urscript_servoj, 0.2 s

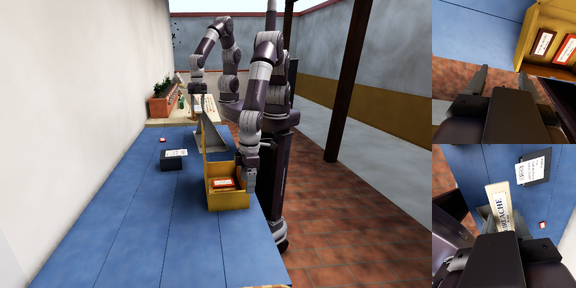R joints -18 -10 26 119 -2 45 -44, 316 -110 1083, 1 -2 -100, 89 -45 2, 40. L joints 31 34 23 91 0 32 -58, 413 401 926, 0 0 -100, -45 -89 1, 69. Torso joints 750. Base. Camera 851 878 1344, -50 -77 -39, -83 55 -1
servoj([-0.3137, -0.1802, 0.4586, 2.0734, -0.0294, 0.7809, -0.7697]) # right
rq_move(148) # right
servoj([0.5420, 0.5881, 0.4085, 1.5941, 0.0051, 0.5543, -1.0130]) # left
rq_move(67) # left
set_torso([0.750])
set_base([0.000, 0.000, 0.0000])

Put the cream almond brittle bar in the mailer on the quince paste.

servoj([-0.5248, -0.1240, 0.4700, 2.0309, -0.0112, 0.7567, -0.5720]) # right
rq_move(161) # right
servoj([0.5425, 0.5886, 0.4083, 1.5937, 0.0065, 0.5548, -1.0146]) # left
set_base([0.000, 0.000, 0.0002])
